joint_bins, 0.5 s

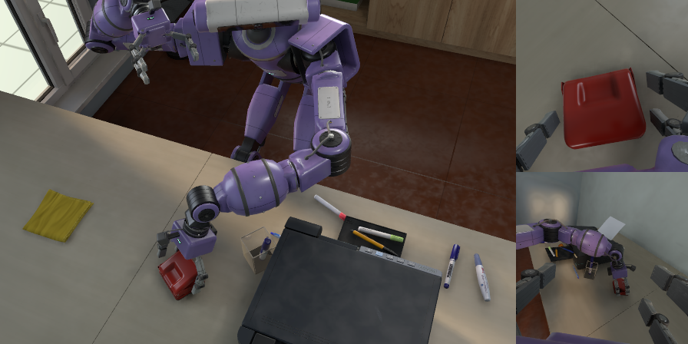R joints 50 89 50 141 -73 60 24, 448 -117 380, 61 74 -27, 78 -62 4, 128. L joints 123 55 -78 76 -95 64 18, 816 42 26, 35 -22 -91, -53 -85 0, 128. Torso joints 204. Camera 1275 546 1211, -55 -30 -78, -40 91 -7

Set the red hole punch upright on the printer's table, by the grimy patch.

128 128 128 128 128 128 128 255 136 131 132 128 133 139 127 255 128
